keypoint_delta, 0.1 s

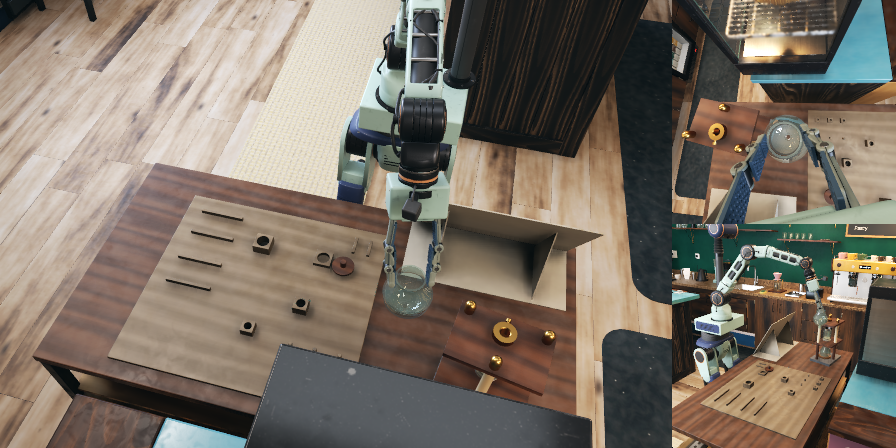R 144 847 570, 2 92 -38, -100 0 -4, 55. Base. Camera 2060, 1 78 63, 100 -1 0

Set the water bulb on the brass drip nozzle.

R547482485494500502513500497 B500500500
